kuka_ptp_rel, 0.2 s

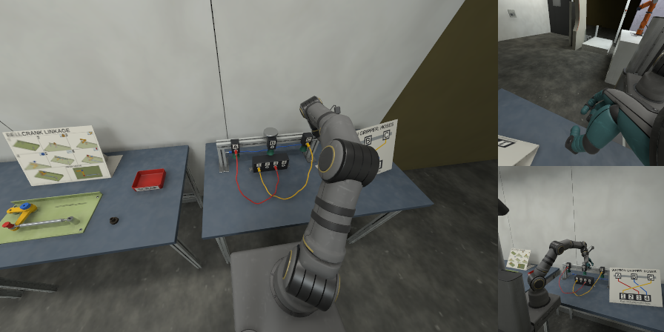R joints 32 34 21 74 135 -100 5, 432 -264 318, 13 -56 -82, -99 0 -16, 15, tips 14 20 91, 14 59 92, 6 36 63. Torso joints 593. Base. Head -9 49. Camera 17 147 783, 65 -10 -75, -15 -99 0

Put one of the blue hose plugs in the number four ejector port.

PTP_REL {A1 -0.07, A2 0.27, A3 -0.03, A4 -0.33, A5 -0.07, A6 -0.09, A7 -0.08}
GRIP(15.3)
SET_base({forward 5.0, left -2.5, turn_left -0.01})
